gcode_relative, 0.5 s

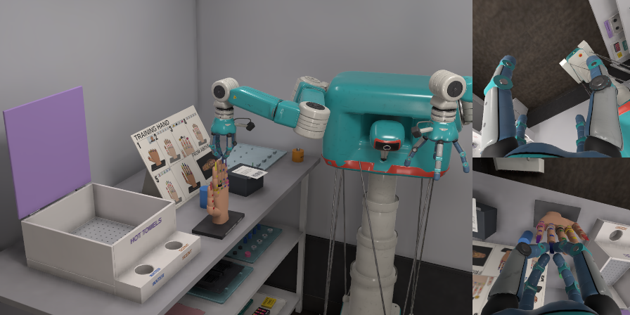R 312 -497 243, 3 -4 -100, 73 -68 5, 12, tips 0 -13 123, 13 0 123, 0 13 123, -12 0 123. L 489 148 348, 0 0 -100, 0 -100 0, 126, tips 0 73 123, 73 0 123, 0 -73 123, -73 0 123. Base. Camera 2011 64 921, -89 -27 -36, -29 96 0

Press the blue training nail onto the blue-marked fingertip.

T1 G91 G1 X1.0 Y0.6 Z0.0 A2.4 B0.8 C-0.1 S12.4
